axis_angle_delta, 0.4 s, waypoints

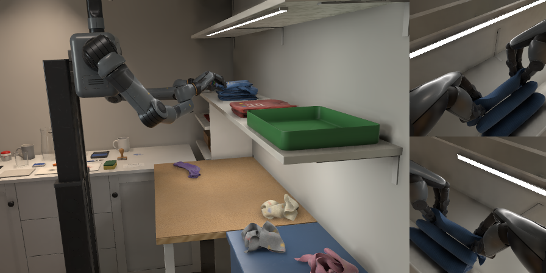R 600 195 1296, 86 29 -41, 39 12 91, 3, tips 16 34 124, 24 53 126, 6 53 126, -13 48 121. L 606 319 1297, 85 -31 -42, -38 16 -91, 6, tips 16 -32 124, 24 -55 126, 6 -54 127, -13 -50 122. Base. Camera 244 -1633 1463, 14 97 -22, 99 -15 -4

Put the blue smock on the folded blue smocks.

right position: -0.4 0.1 0.0; rotation: -0.99 0.12 0.02 0.5; gripper: 0.0; thumb: 0.5 3.5 -1.6; index: -0.2 -2.2 -1.0; middle: 0.0 -1.3 -0.7; ring: 0.0 0.0 0.0
left position: -0.4 0.2 -0.2; rotation: 0.35 0.94 0.06 0.3; gripper: 0.1; thumb: 0.5 -3.5 -1.6; index: -0.2 2.4 -1.1; middle: 0.0 1.3 -0.7; ring: 0.0 0.2 -0.1
base: 0.0 0.0 0.0
